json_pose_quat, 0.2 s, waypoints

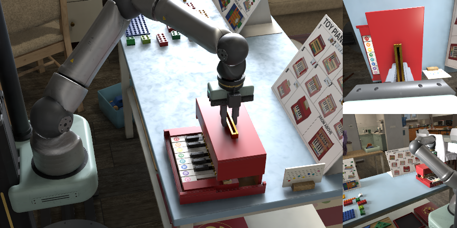R 503 -140 159, 2 0 -100, 100 -5 2, 17. Base. Camera 122 -1170 1059, 17 76 -63, 98 -22 -1
{"arm": {"position": [0.503, -0.140, 0.159], "rotation": [0.009, 0.724, 0.690, 0.008], "gripper": 0.017}, "base": [0.000, 0.000, 0.000]}

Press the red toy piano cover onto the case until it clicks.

{"arm": {"position": [0.502, -0.140, 0.140], "rotation": [0.021, 0.723, 0.690, 0.017], "gripper": 0.000}}
